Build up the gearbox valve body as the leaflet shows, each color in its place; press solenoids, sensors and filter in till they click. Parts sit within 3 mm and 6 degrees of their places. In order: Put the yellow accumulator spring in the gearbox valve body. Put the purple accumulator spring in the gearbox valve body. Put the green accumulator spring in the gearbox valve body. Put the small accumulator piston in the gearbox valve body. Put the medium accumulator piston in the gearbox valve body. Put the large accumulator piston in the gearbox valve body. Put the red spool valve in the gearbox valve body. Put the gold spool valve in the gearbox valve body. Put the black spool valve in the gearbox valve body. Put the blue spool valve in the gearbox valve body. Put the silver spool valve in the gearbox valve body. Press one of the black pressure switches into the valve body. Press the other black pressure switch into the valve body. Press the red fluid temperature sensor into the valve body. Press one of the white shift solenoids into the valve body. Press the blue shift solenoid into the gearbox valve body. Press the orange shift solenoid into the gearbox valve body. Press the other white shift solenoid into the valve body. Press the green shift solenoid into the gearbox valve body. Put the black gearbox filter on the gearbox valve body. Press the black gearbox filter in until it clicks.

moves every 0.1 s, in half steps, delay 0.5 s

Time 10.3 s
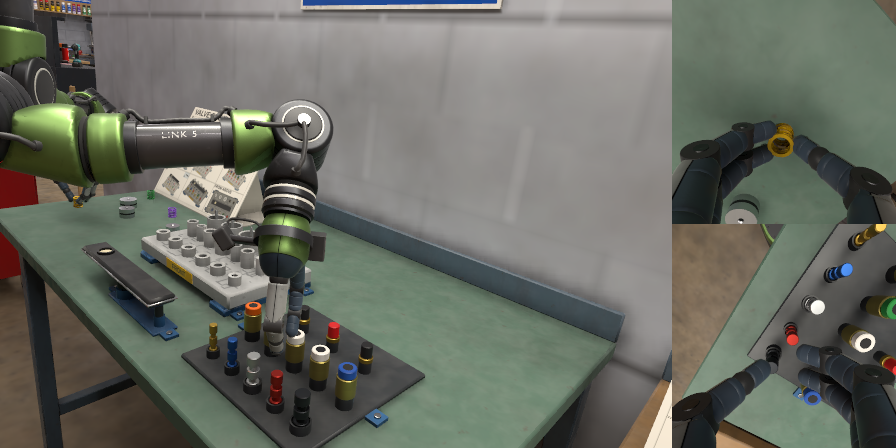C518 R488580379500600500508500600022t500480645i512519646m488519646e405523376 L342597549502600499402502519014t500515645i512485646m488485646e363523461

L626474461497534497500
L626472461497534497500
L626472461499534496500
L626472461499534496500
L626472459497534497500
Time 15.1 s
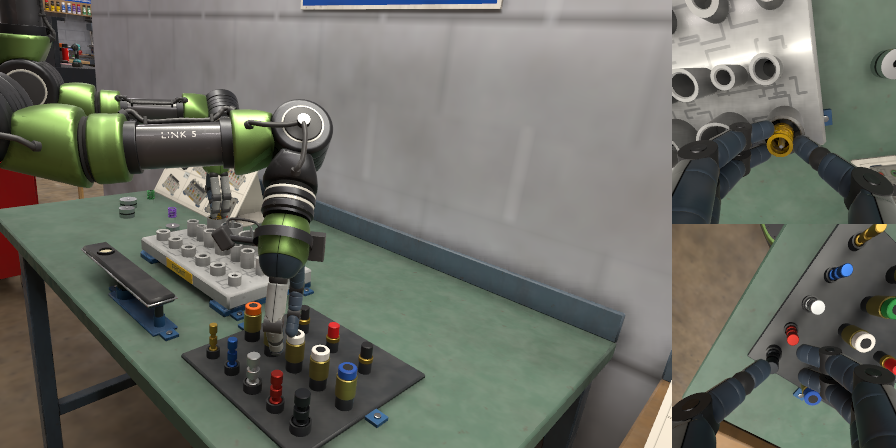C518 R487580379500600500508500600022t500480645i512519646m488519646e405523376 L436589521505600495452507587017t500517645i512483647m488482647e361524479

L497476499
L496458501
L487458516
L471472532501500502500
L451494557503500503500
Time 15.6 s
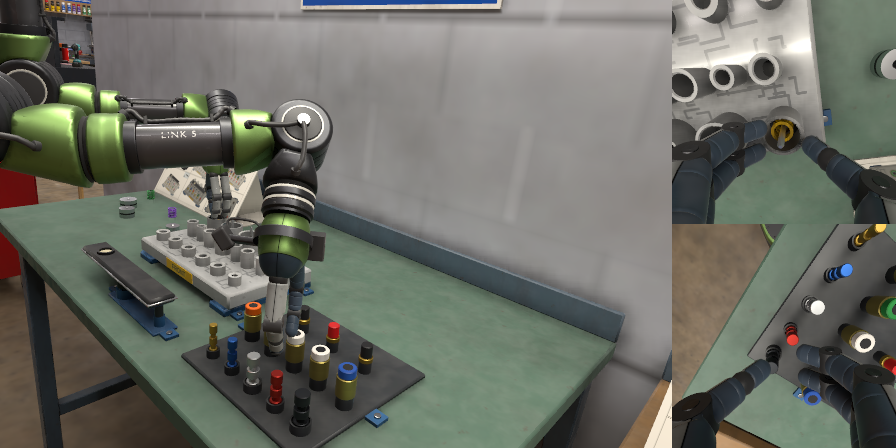C518 R487580379500600500508500600022t500480645i512519646m488519646e405523376 L436589521505600495452507587030t500524646i512477647m488477647e361524479

L433510578504500505500
L420524594504500505500
L415532598504500505500
L415536598
L415538598503500503500
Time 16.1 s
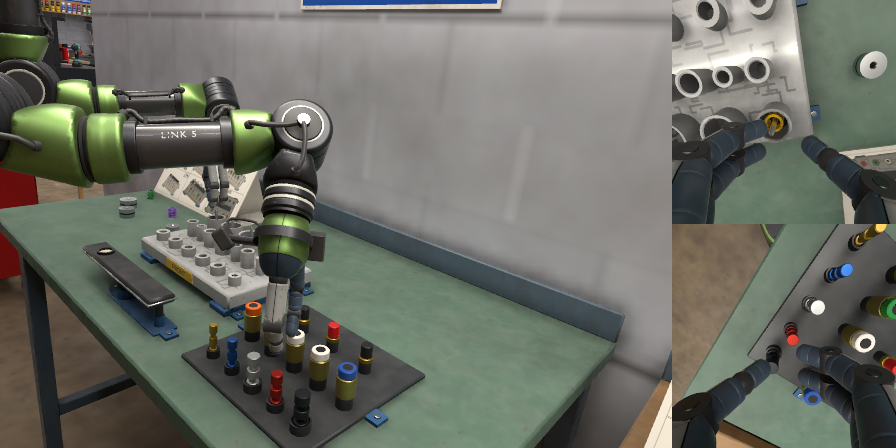C518 R487580379500600500508500600022t500480645i512519646m488519646e405523376 L433583524505600495452507587030t500524646i512477647m488477647e359524478

L415538598
L415538598
L417540597500498500500
L421542591
L436540575
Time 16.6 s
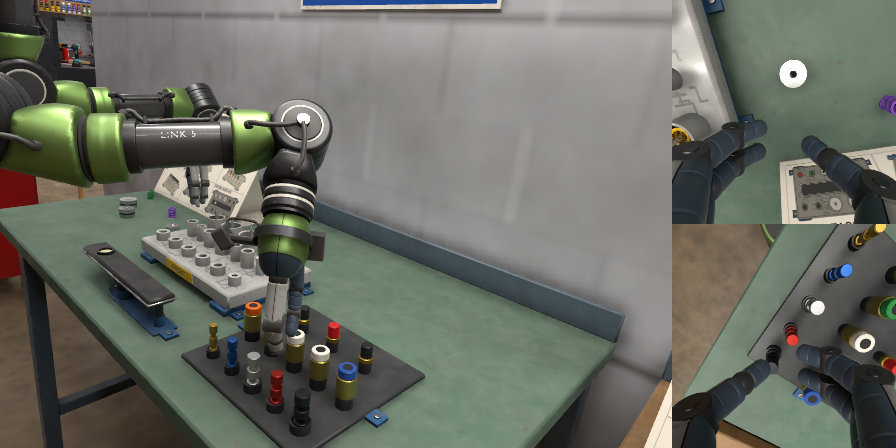C518 R487580379500600500508500600022t500480645i512519646m488519646e405523376 L417588545502600497452504587030t500524646i512477647m488477647e358524476

L452536554500500500500
L473524531
L486510514
hold
hold
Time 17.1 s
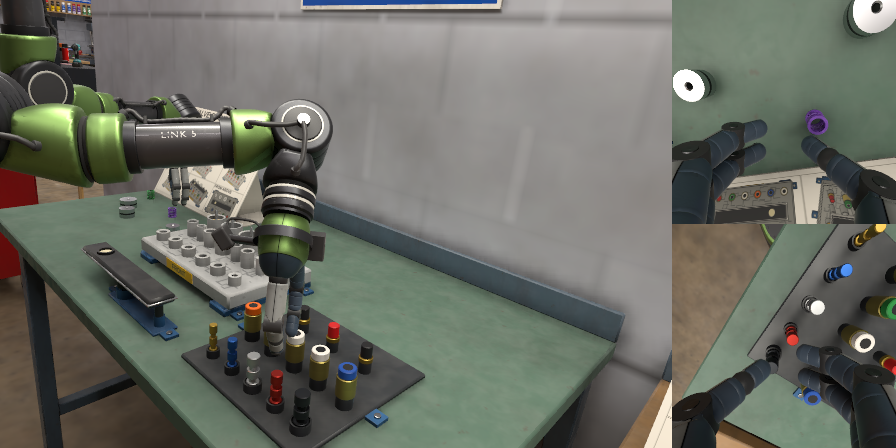C518 R487580379500600500508500600022t500480645i512519646m488519646e405523376 L399597565502600496451505587030t500524646i512477647m488477647e362524479

hold
hold
L501510497
L501520497502500499500
L501524497
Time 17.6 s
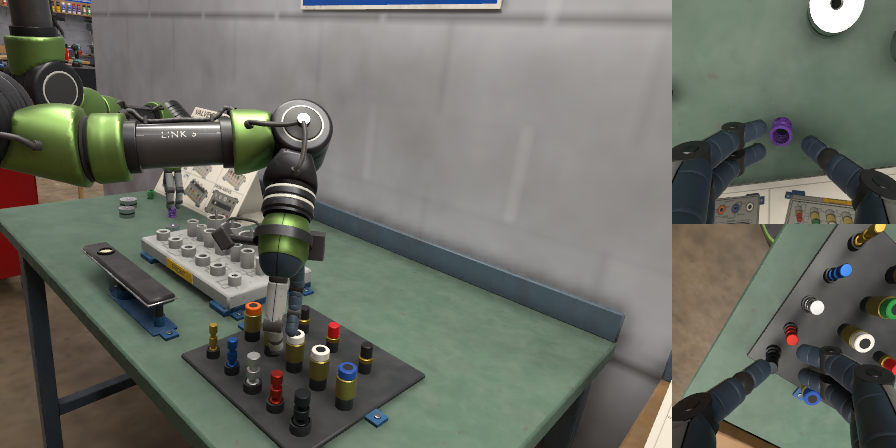C518 R487580379500600500508500600022t500480645i512519646m488519646e405523376 L394601571502600496451505587030t500524646i512477647m488477647e364524483

L500520500
L497512499
hold
hold
Lt500495500i500505500m500505500
Li500506500m500506500
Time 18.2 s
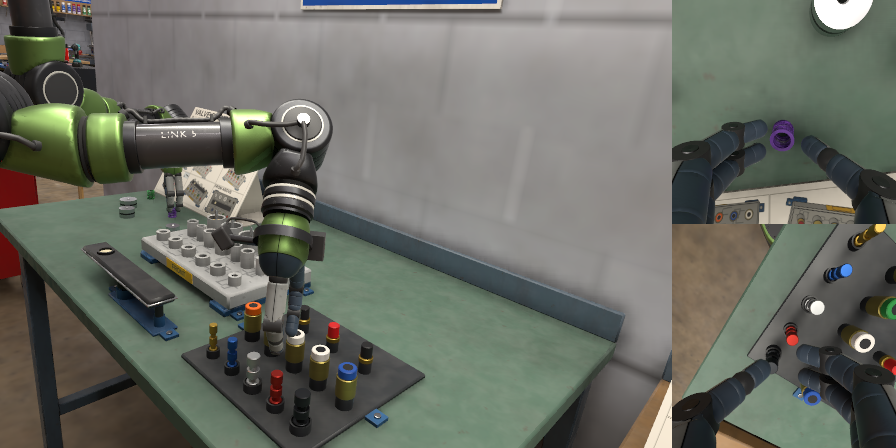C518 R487580379500600500508500600022t500480645i512519646m488519646e405523376 L395604571502600496451504587030t500524646i512477647m488477647e364524483

Lt500495500
Lt500495500i500506500m500506500
Lt500495500i500506500m500506500
Lt500495500i500506500m500506500
Lt500498499i500502499m500502499
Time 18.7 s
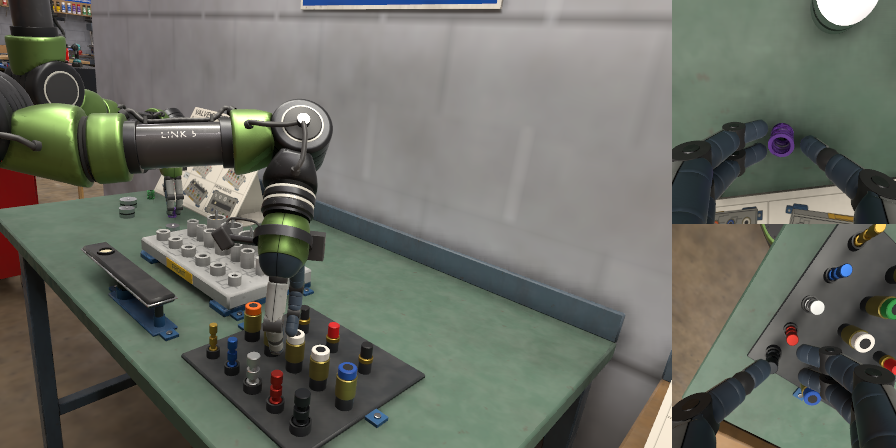C518 R487580379500600500508500600022t500480645i512519646m488519646e405523376 L395606571502600497451504587026t500522646i512479647m488479647e365524483

Lt500495498i500504498m500504498
Lt500492496i500506497m500506497
Lt500490496i500507497
L499496498m500507497
L504480494500502500500
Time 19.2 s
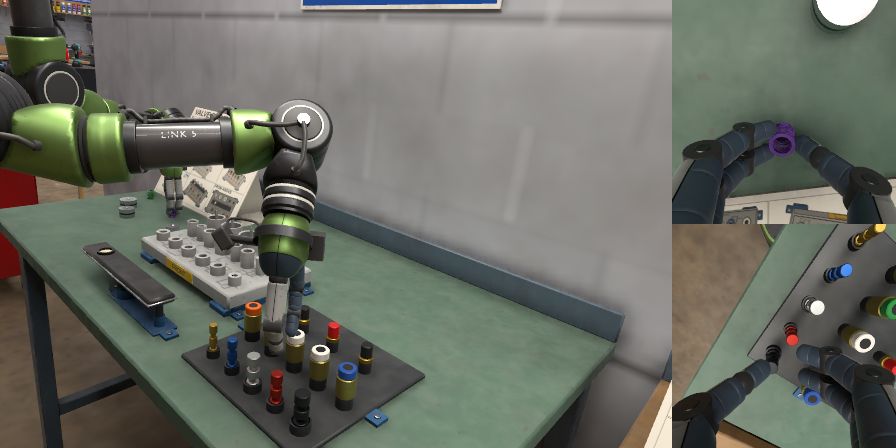C518 R487580379500600500508500600022t500480645i512519646m488519646e405523376 L395606571502600497451504587015t500517646i512485648m488485648e365524483

L513464482
L532448460502504499500i500507498m500507498
L551442436503506501500
L566440420503508501500
L573442411503508501500
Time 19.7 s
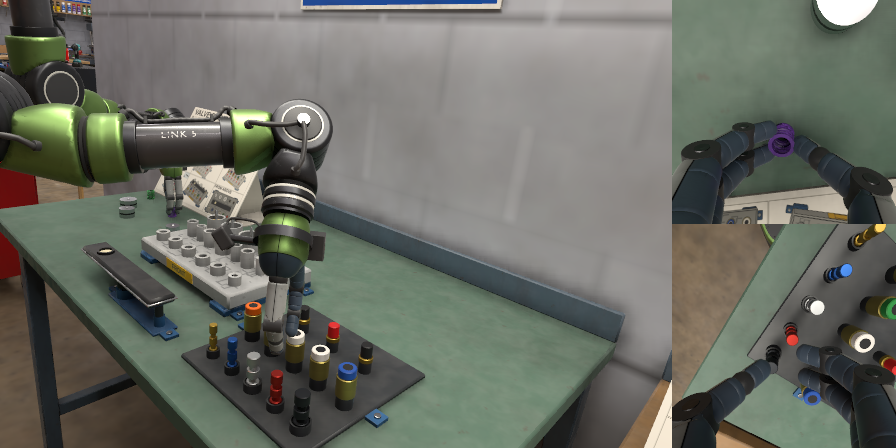C518 R487580379500600500508500600022t500480645i512519646m488519646e405523376 L395606571502600497451504587013t500516645i512485647m488486647e365524483

L576446407500508500500
L578448407500510500500
L578452405500510500500
L579454404500510500500
L579458404497510499500
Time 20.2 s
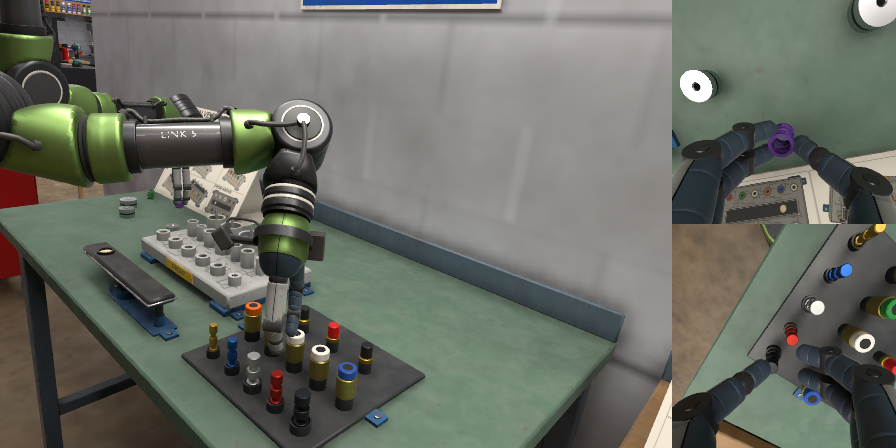C518 R487580379500600500508500600022t500480645i512519646m488519646e405523376 L404594560501600498455502589013t500516645i512485647m488486647e361524477

L581462403496508500500
L582470401495510498500
L584476400495510498500
L582486401495510498500
L578496407496508500500
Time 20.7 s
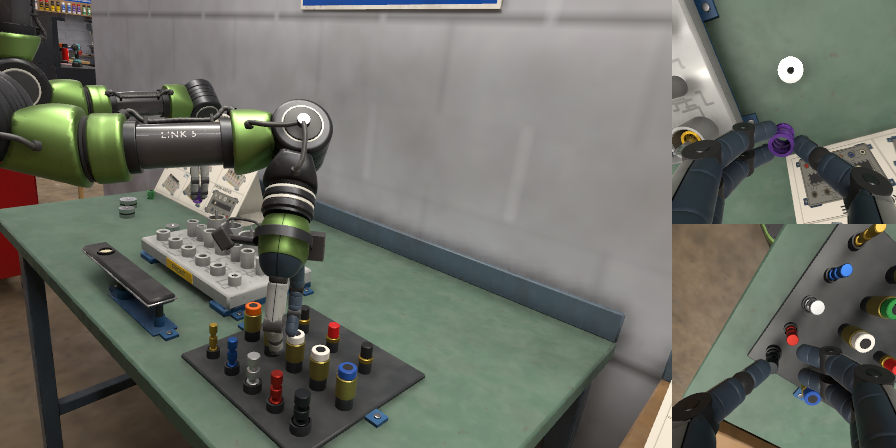C518 R487580379500600500508500600022t500480645i512519646m488519646e405523376 L422584540500600500461500592013t500516645i512485647m488486647e356524475

L563506423496506500500
L547512444496506500500
L526510467
hold
L500502496
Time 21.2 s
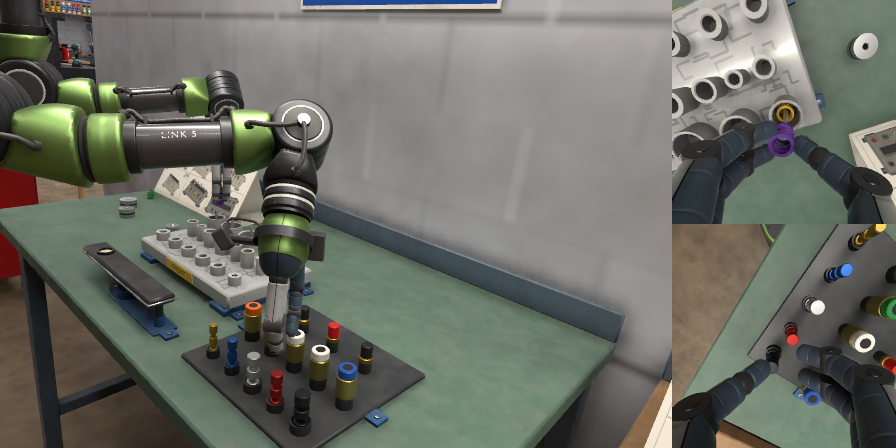C518 R488580379500600500508500600022t500480645i512519646m488519646e405523376 L438579521501600498467502594013t500516645i512485647m488486647e361524479

L497500499499500498500
hold
hold
L500502500497500499500
L501506502495500498500
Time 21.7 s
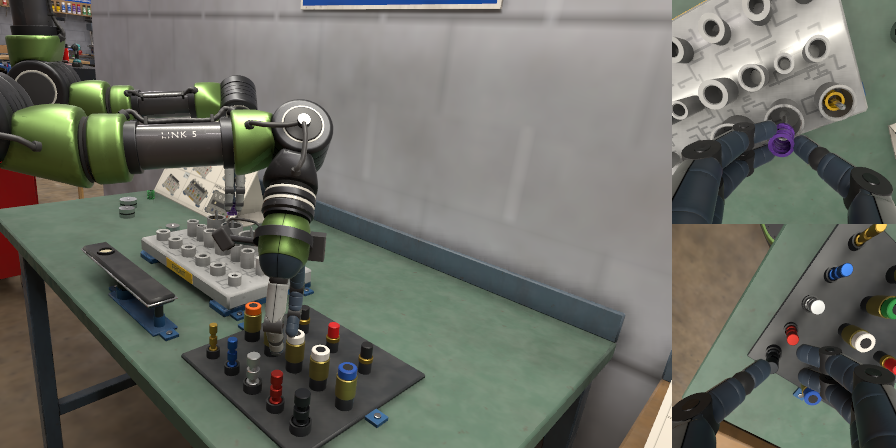C518 R488580379500600500508500600022t500480645i512519646m488519646e404523376 L448580509501600496471504596013t500516645i512485647m488486647e367524480

L499510503495500498500
L499512503497500497500
L498512501
L497512499
L497514499
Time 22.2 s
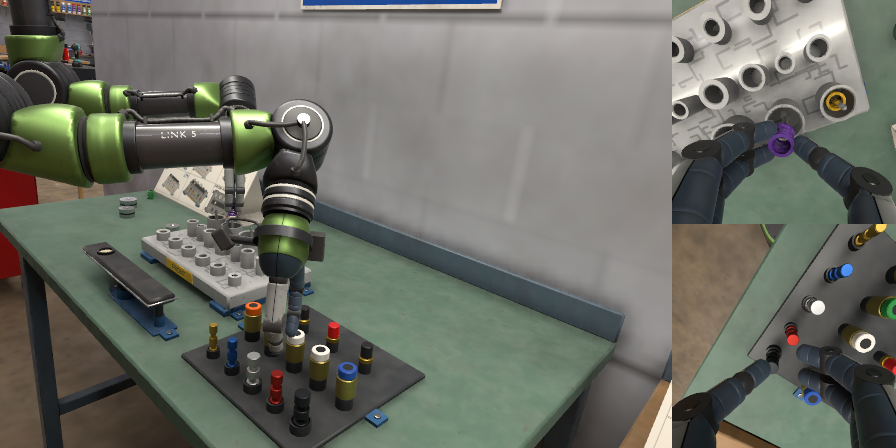C518 R487580379500600500508500600022t500480645i512519646m488519646e404523376 L448580509502600496471504596013t500516645i512485647m488486647e367524480

L497514499
L498514501
L498512501
L498512501
L497512499t500492498i500508497
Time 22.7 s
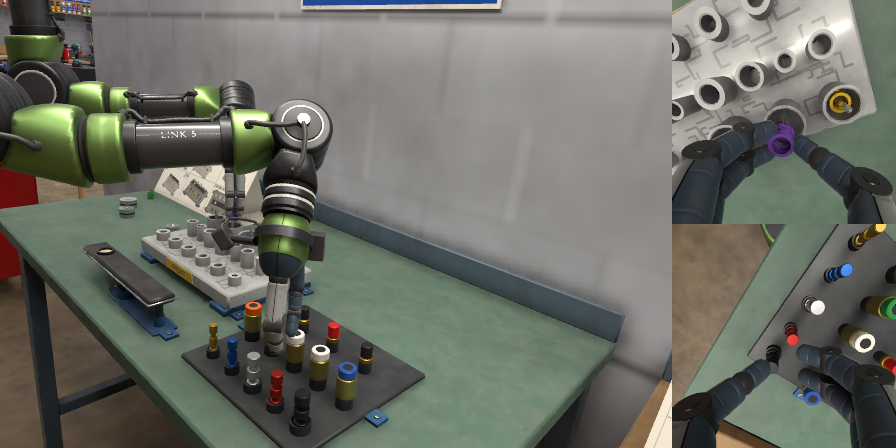C518 R487580379500600500508500600022t500480645i512519646m488519646e404523376 L448583509503600493471507595013t500516645i512485647m488486647e366524480

L497514499
L497514499
L498512501
L498510501
hold
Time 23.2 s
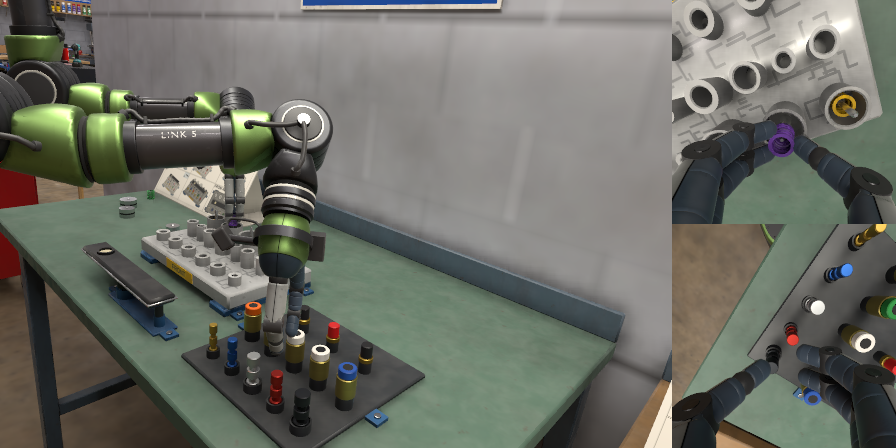C518 R487580379500600500508500600022t500480645i512519646m488519646e404523376 L448587510503600493471507595013t500516645i512485647m488486647e366524480

hold
L498498501
hold
L498498501
hold
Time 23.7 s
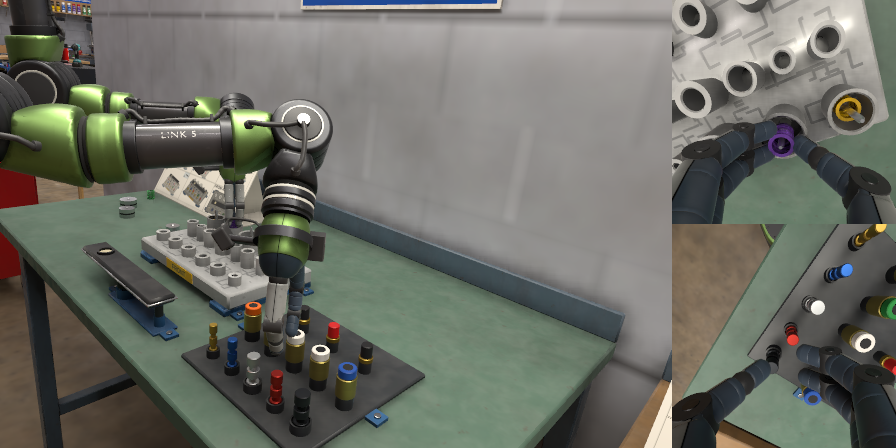C518 R487580379500600500508500600022t500480645i512519646m488519646e404523376 L448589510503600493471507595013t500515645i512485647m488486647e366524480

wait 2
Lt500496498i500504498m500504498
Lt500499500i500501500m500501500
Lt500501500i500499500m500499500
Lt500503500i500498500m500497500
Lt500504500i500497500m500496500
Lt500508500i500493499m500493499
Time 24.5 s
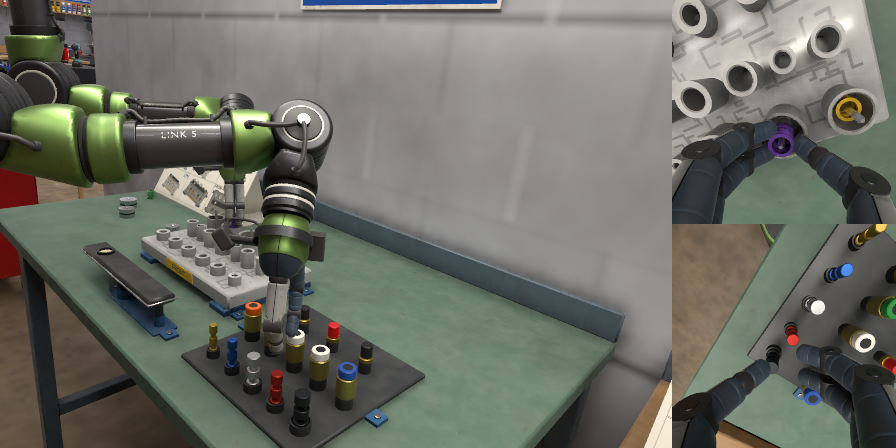C518 R487580379500600500508500600022t500480645i512519646m488519646e405523376 L448589510503600493471507595013t500516646i512485647m488486647e366524480

Lt500510500i500493499m500493499
Lt500511501i500496500m500496500
Lt500511501
Lt500509501
L498490501t500500501
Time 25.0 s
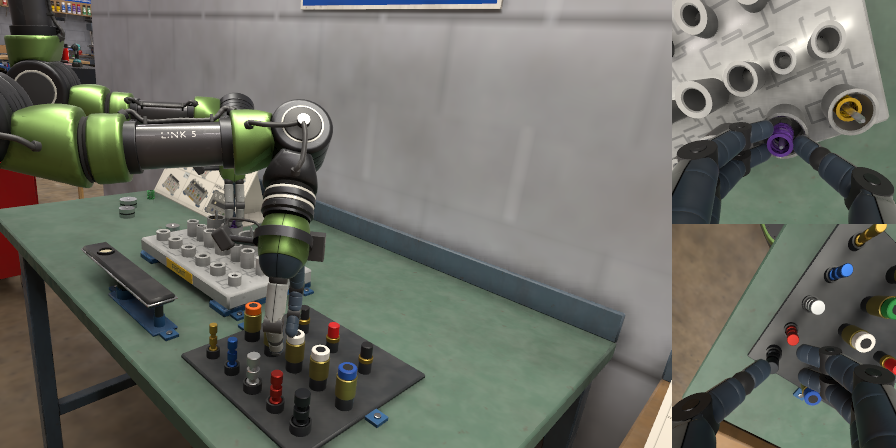C518 R487580379500600500508500600022t500480645i512519646m488519646e405523376 L448589509503600493471507595018t500517645i512482647m488482647e366524480

L499466498t500496501
L492454507t500495500
L477458524
L459474550503500501500
L438488574503500503500
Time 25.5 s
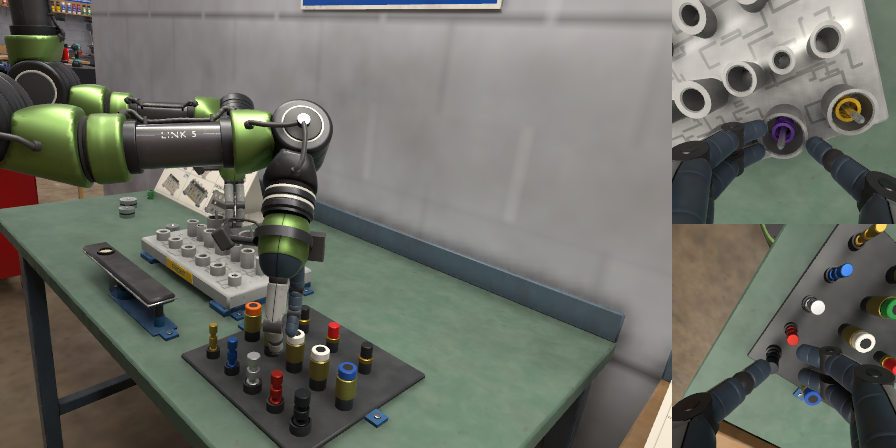C518 R487580379500600500508500600022t500480645i512519646m488519646e405523376 L448589510503600493471507595035t500529645i512477647m488476647e366524480

L424498595
L415504604505500502500
L413508605
L413510605
L413514603505500502500
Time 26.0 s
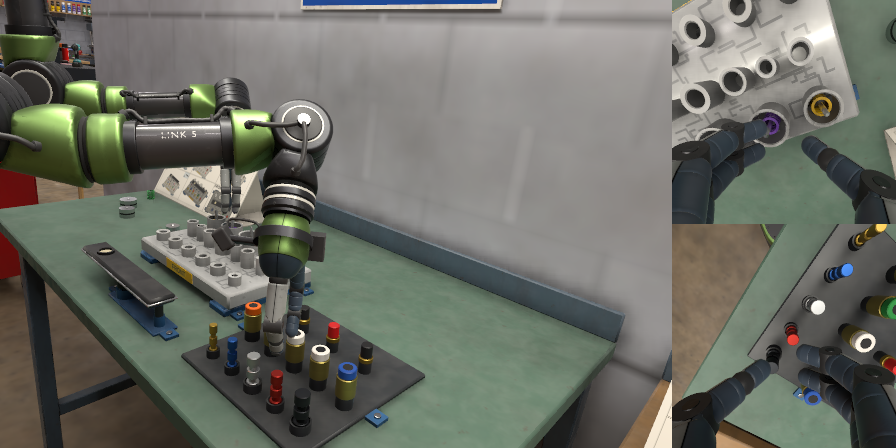C518 R488580379500600500508500600022t500480645i512519646m488519646e404523376 L444582515503600494471507595030t500524645i512477647m488477647e364524480

L413516605
L411518606
L411518606504500500500
L411520606
L413520605
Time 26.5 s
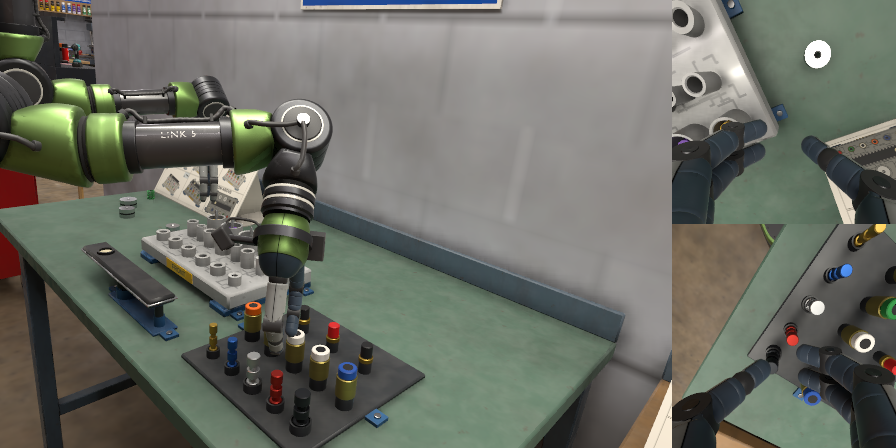C518 R487580379500600500508500600022t500480645i512519646m488519646e405523376 L428583535502600495471505596030t500524645i512477647m488477647e357524477

L413520605
L411520604
L411522604
L411522606
L413522605501500502500
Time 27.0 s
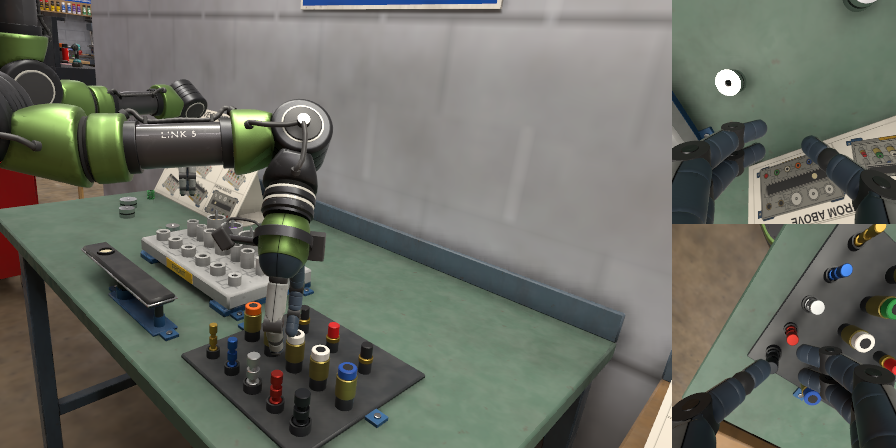C518 R487580379500600500508500600022t500480645i512519646m488519646e405523376 L407588560501600497471503596030t500524645i512477647m488477647e359524476

L413522605
L413524603500500500500
L416526600
L424526588500500500500
L439526570
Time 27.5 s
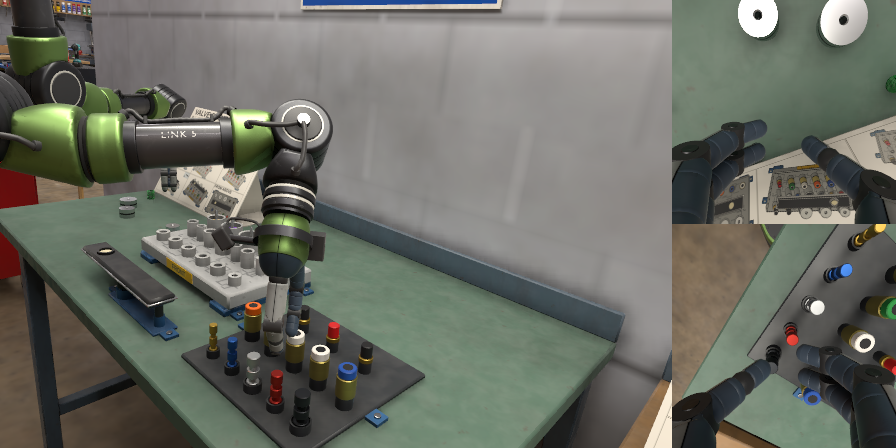C518 R487580379500600500508500600022t500480645i512519646m488519646e405523376 L388593583501600497471503596030t500524645i512477647m488477647e365524485

L458522548500500500500
L477514524
hold
hold
hold
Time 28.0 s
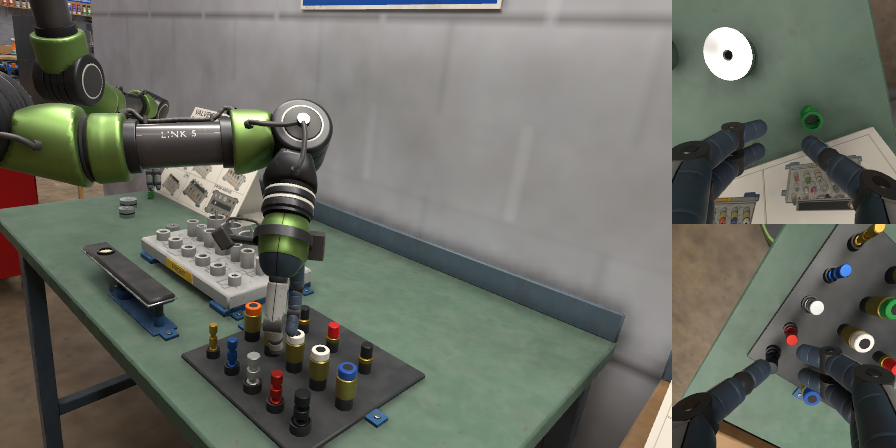C518 R487580379500600500508500600022t500480645i512519646m488519646e405523376 L371599604501600496471504596030t500524645i512477647m488477647e366521504

hold
L499508498
L499520498
L501524497
L499520498
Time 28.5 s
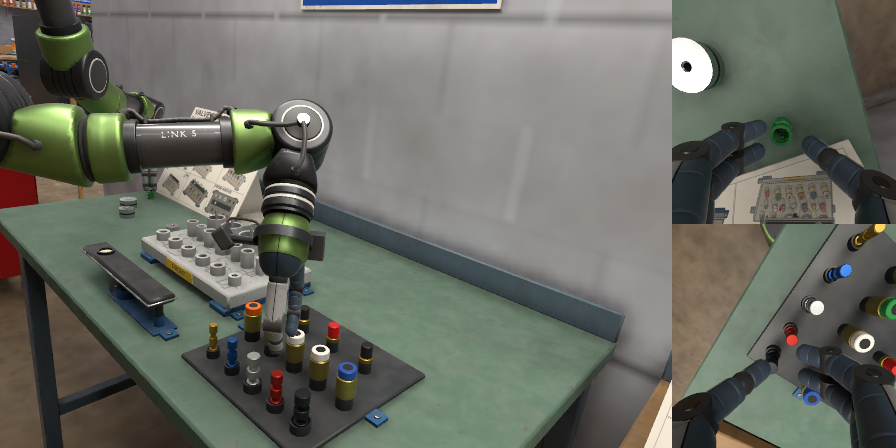C518 R487580379500600500508500600022t500480645i512519646m488519646e405523376 L367601609501600496471504596030t500524645i512477647m488477647e365519512

L499512498
hold
hold
Lt500496500i500505500m500505500
Lt500495500m500506500
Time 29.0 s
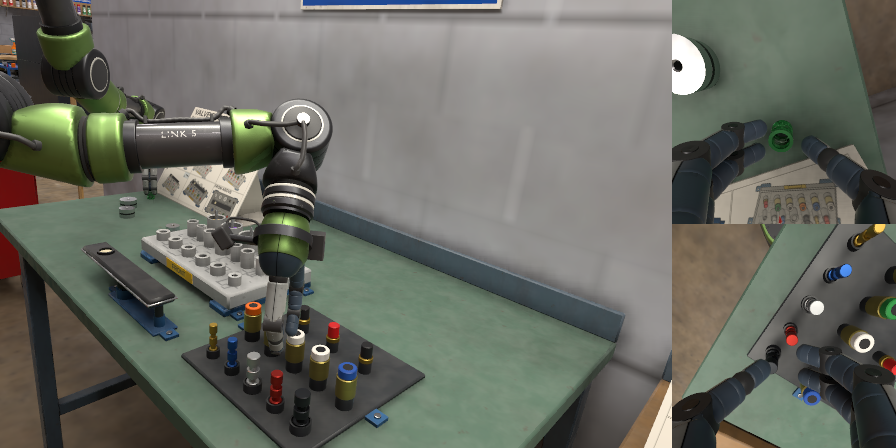C518 R487580379500600500508500600022t500480645i512519646m488519646e405523376 L367605609501600496471505596030t500524645i512477647m488477647e365518513

Lt500495500i500506500m500506500
Lt500495500i500506500m500506500
Lt500495500i500506500m500506500
Lt500495500i500506500m500506500
Lt500499499i500501499m500502499
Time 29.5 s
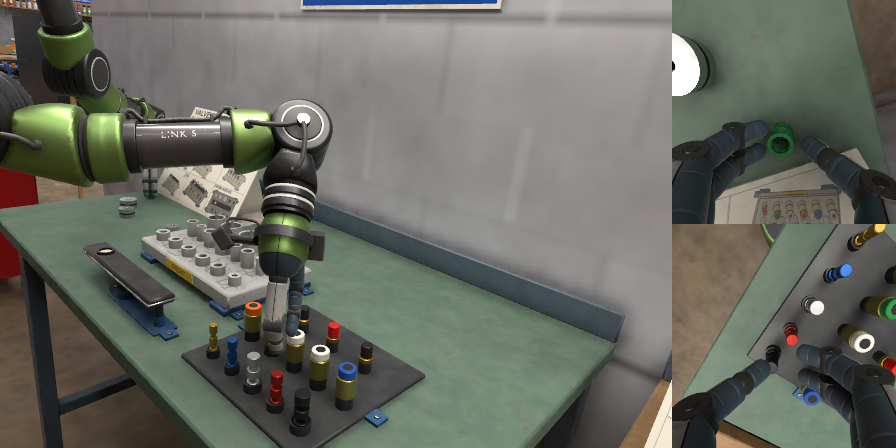C518 R487580379500600500508500600022t500480645i512519646m488519646e405523376 L367606609501600496471504596027t500522645i512479647m488478647e365518514

L499498496t500496498i500503498m500504498
Lt500493497i500505497m500506497
Lt500491496i500507497m500507497
L499494496t500491497i500506498
L504482492t500492497
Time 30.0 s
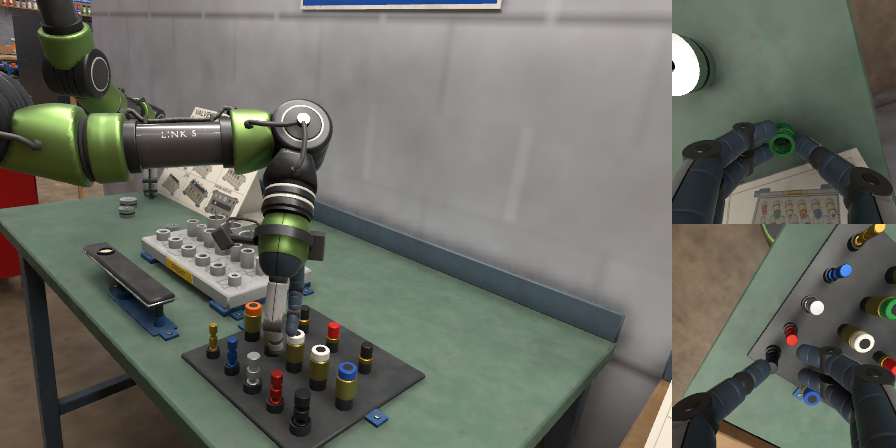C518 R487580379500600500508500600022t500480645i512519646m488519646e405523376 L367606609501600496471504596015t500517646i512485647m488485648e365518514

L512468481
L534460455
L556458428503502501500
L573458409
L580460400
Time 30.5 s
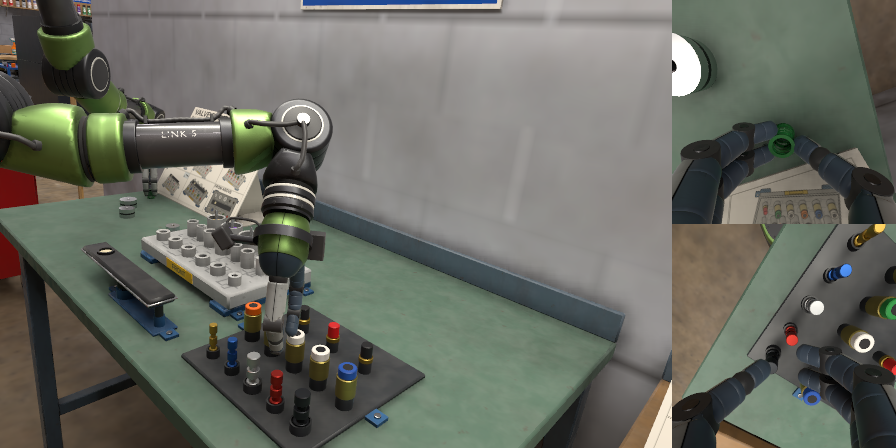C518 R487580379500600500508500600022t500480645i512519646m488519646e405523376 L367606608501600496471504596013t500516645i512486646m488486647e365518513

L581464397500502500500
L583466396500504500500
L583468396
L583468396502504499500
L583468396
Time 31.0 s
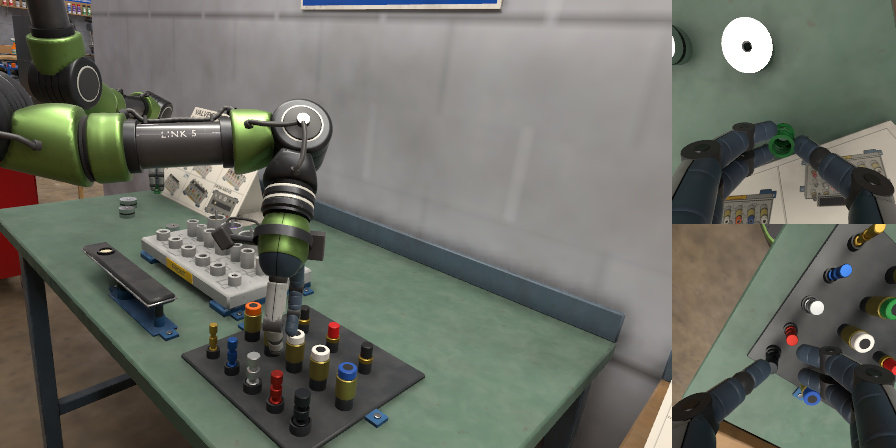C518 R487580379500600500508500600022t500480645i512519646m488519646e405523376 L377597596501600497471503596013t500516645i512486646m488486647e366522500

L585470396
L585470396499502498500
L585472396
L585472396497504499500
L585474396
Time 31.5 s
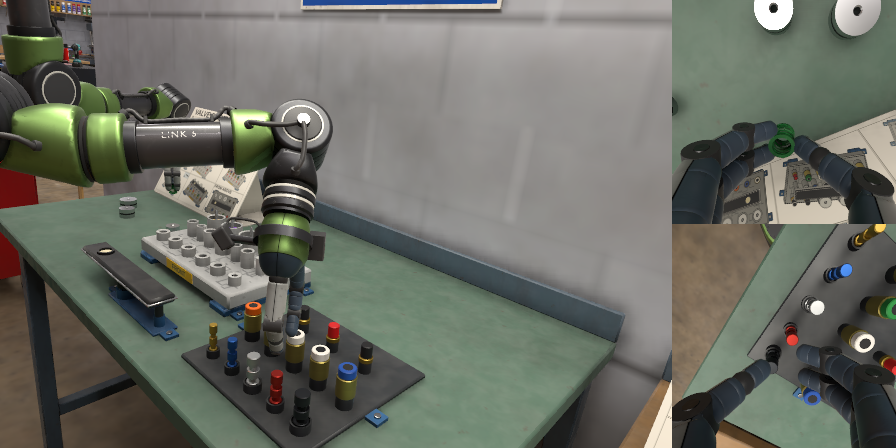C518 R487580379500600500508500600022t500480645i512519646m488519646e405523376 L396590574500600499474501596013t500516645i512486646m488486647e364524482

L585476396
L585478396497502499500
L585480396497504499500
L587482395
L586486393496504500500
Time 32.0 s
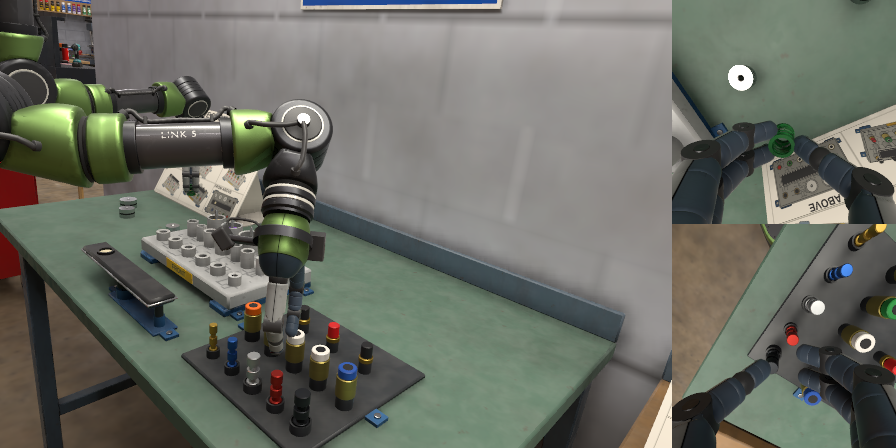C518 R487580379500600500508500600022t500480645i512519646m488519646e405523376 L415584552500600499475501597013t500516645i512486646m488486647e358524474

L589488394
L586492393
L589496394496502500500
L585500396496504500500
L581504401
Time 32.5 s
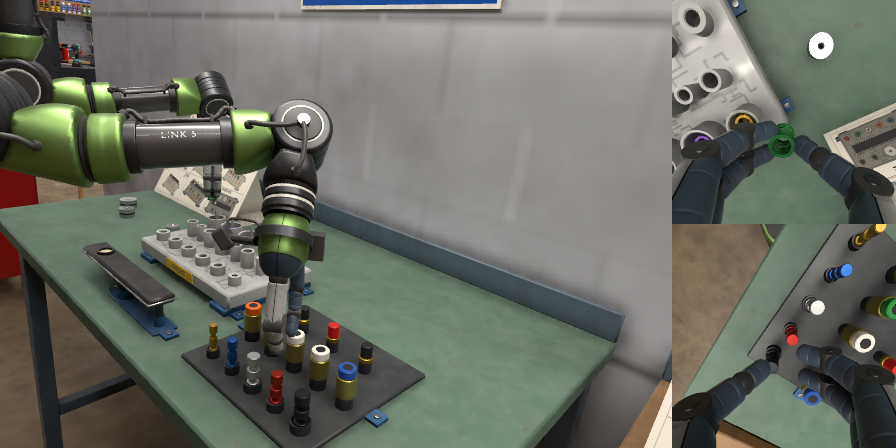C518 R487580379500600500508500600022t500480645i512519646m488519646e405523376 L433579530500600499477501597013t500516645i512486646m488486647e357524477

L567510417
L549512437497502499500
L528510462
hold
hold
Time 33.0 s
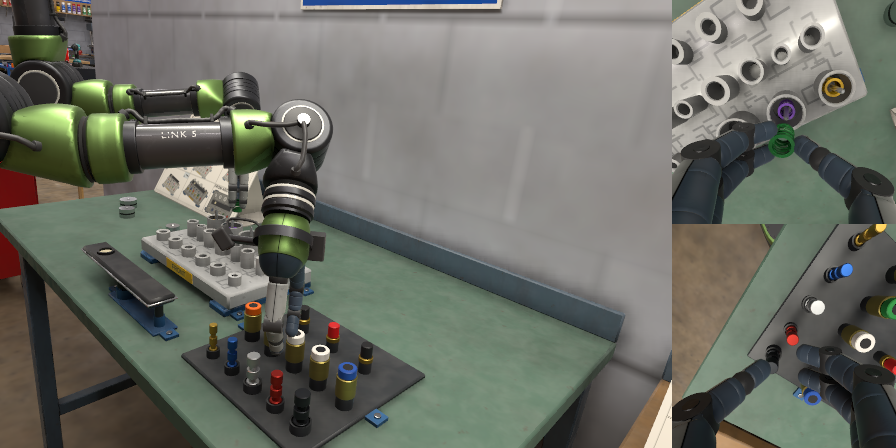C518 R488580379500600500508500600022t500480645i512519646m488519646e405523376 L452578507500600497479503598013t500516645i512486646m488486647e368524481

hold
hold
hold
L498500501499500498500
L498506501496500495500
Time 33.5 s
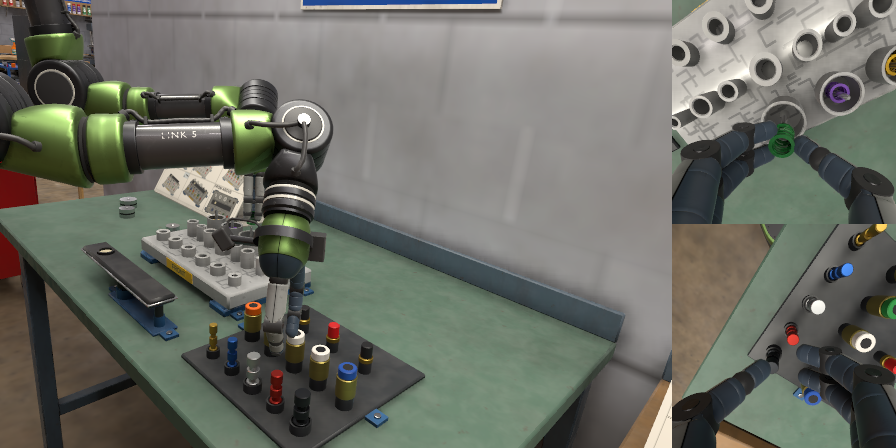C518 R488580379500600500508500600022t500480645i512519646m488519646e404523376 L461580497500600497481503598013t500516645i512486646m488486647e377523480

L496510501
L496512501498500494500
L496512501
L497514499
L497514499500500500500
L497514499
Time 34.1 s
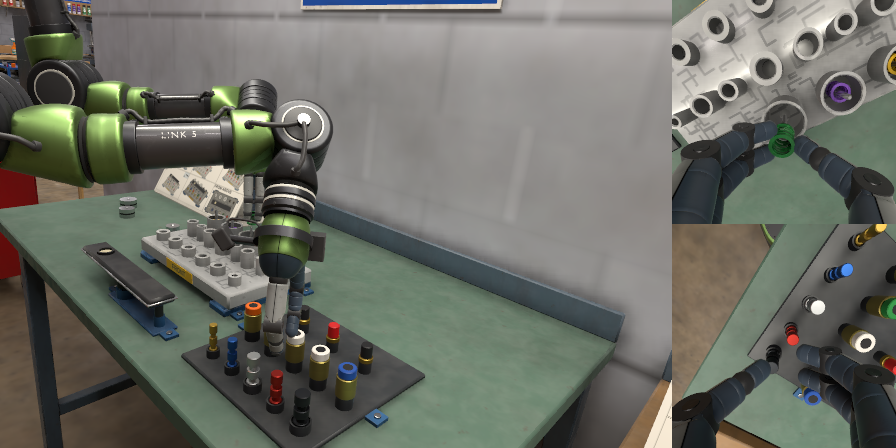C518 R488580379500600500508500600022t500480645i512519646m488519646e404523376 L461581497502600496481505598013t500516645i512486646m488486647e377523480

L498512501
L498512501
L498512501
L497514499
L497514499
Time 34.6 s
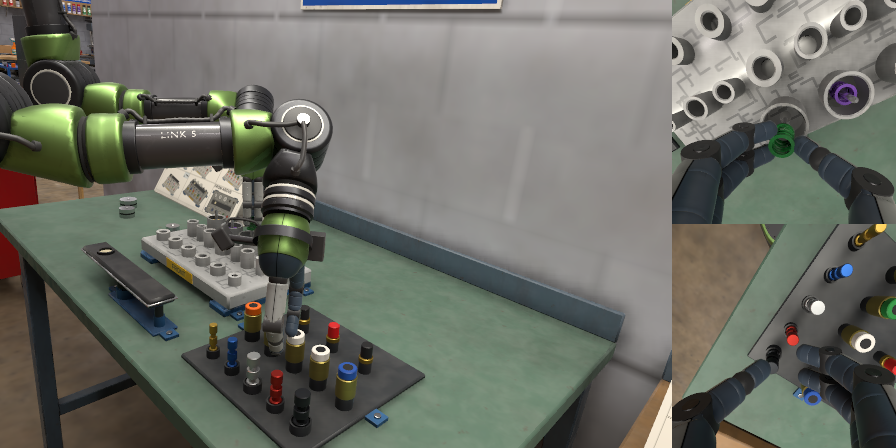C518 R487580379500600500508500600022t500480645i512519646m488519646e404523376 L461584497504600495481506598013t500516645i512486646m488486647e375524480

L497514499
L498512501
L498510501
hold
hold
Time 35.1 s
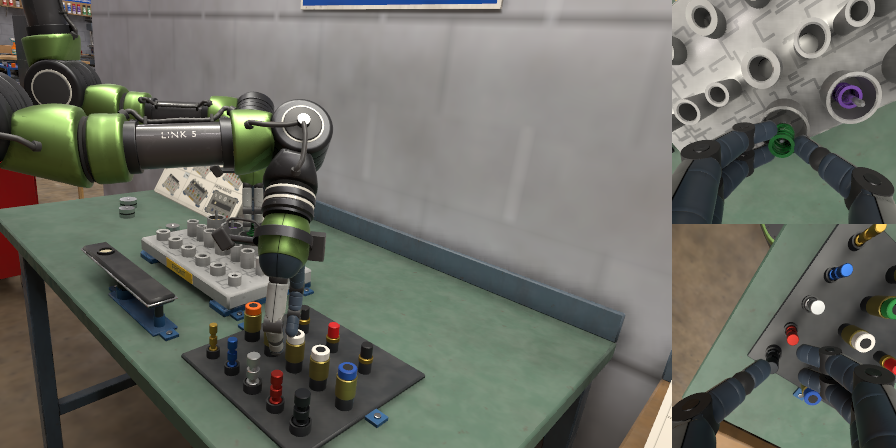C518 R487580379500600500508500600022t500480645i512519646m488519646e404523376 L461587497504600495481506598013t500516645i512486646m488486647e376523480

hold
Lt500495498i500504499m500505498
Lt500498500i500502500m500502500
Lt500501500i500499500m500499500
Lt500502500i500498500m500498500
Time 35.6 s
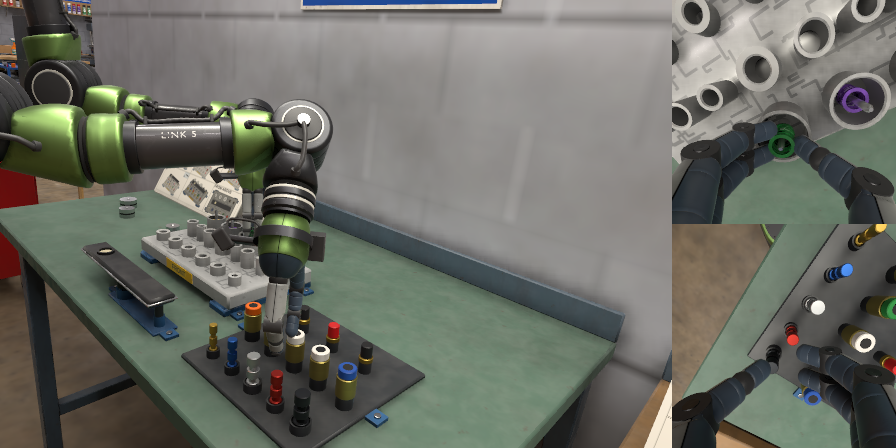C518 R488580379500600500508500600022t500480645i512519646m488519646e404523376 L461590497504600495481506598013t500516645i512486646m488486647e376523480

Lt500504500i500497500m500497500
Lt500505500i500496500m500496500
Lt500508501i500493500m500493500
Lt500509501i500493500m500492500
Lt500510502i500493500m500492500
Lt500511502i500493500m500492500
